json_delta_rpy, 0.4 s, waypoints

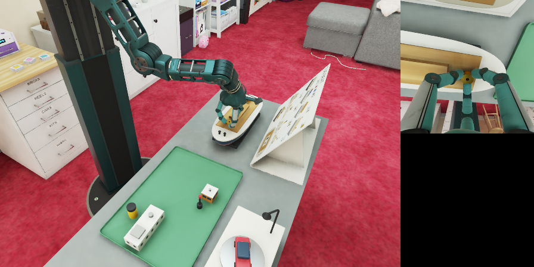R 446 271 879, -1 -4 -100, -5 -100 4, 19, tips 0 -17 152, 16 9 152, -16 9 152. Base. Camera 963 -355 1516, -56 51 -66, 67 74 1

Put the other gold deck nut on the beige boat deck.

{"arm": {"position": {"x": -0.1, "y": -0.6, "z": -1.1}, "rotation": {"roll": 0.2, "pitch": -0.4, "yaw": -43.2}, "grip": 0.03, "thumb": {"thumb_x": 0.0, "thumb_y": 9.9, "thumb_z": -4.4}, "index": {"index_x": -13.1, "index_y": -2.1, "index_z": -5.5}, "middle": {"middle_x": 14.9, "middle_y": -5.9, "middle_z": -7.4}}}
